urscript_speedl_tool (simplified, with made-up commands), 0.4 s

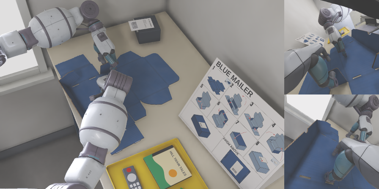R -148 1119 882, 0 100 0, -37 0 93, 52, tips 22 8 153, 21 106 154, 8 54 92. L -148 1074 1033, 15 97 -19, -58 24 78, 28, tips 25 -25 132, 25 -93 135, 8 -54 93. Base. Camera 1141, 0 77 63, 100 0 0

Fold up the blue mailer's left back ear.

right: speedl(in_tool([0.000, 0.000, 0.000, 0.00, 0.00, 0.00]), a=5)
right: rq_move(142)
right: set_thumb([0.000, 0.000, 0.000])
right: set_index([0.000, 0.000, 0.000])
right: set_middle([0.000, 0.000, 0.000])
left: speedl(in_tool([-0.007, -0.062, 0.081, 0.02, 0.00, 0.00]), a=5)
left: rq_move(190)
left: set_thumb([-0.002, 0.005, 0.002])
left: set_index([0.000, 0.000, 0.000])
left: set_middle([0.000, 0.000, 0.000])
set_base([0.000, 0.000, 0.000])
